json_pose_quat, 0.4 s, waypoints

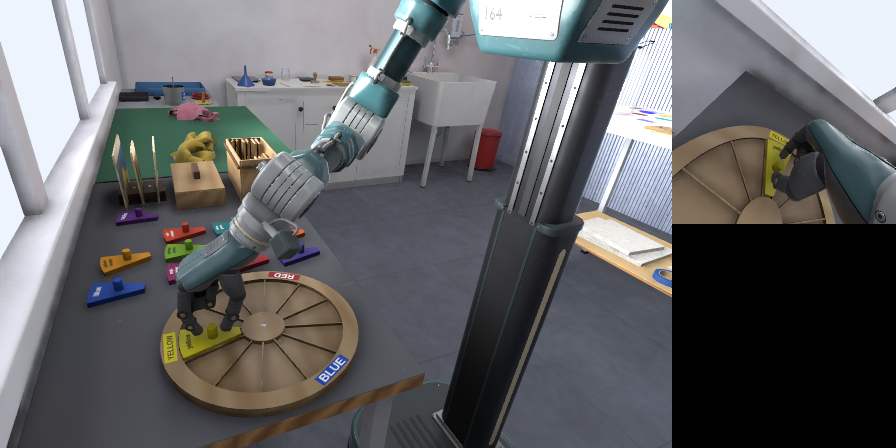R 531 5 39, 3 1 -100, 99 -16 3, 11, tips 15 28 124, 15 65 126, 7 44 68, -10 41 60, -22 40 54. Base. Camera 573 451 425, -40 -79 -46, -90 42 6
{"arm": {"position": [0.531, 0.005, 0.039], "rotation": [0.005, 0.761, 0.648, 0.016], "gripper": 0.011, "thumb": [0.015, 0.028, 0.124], "index": [0.015, 0.065, 0.126], "middle": [0.007, 0.044, 0.068], "ring": [-0.010, 0.041, 0.060], "little": [-0.022, 0.040, 0.054]}, "base": [0.000, 0.000, 0.000]}

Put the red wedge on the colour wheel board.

{"arm": {"position": [0.518, -0.020, 0.076], "rotation": [-0.006, 0.721, 0.693, 0.027], "gripper": 0.012, "middle": [0.007, 0.043, 0.072], "ring": [-0.010, 0.041, 0.064], "little": [-0.022, 0.040, 0.058]}}
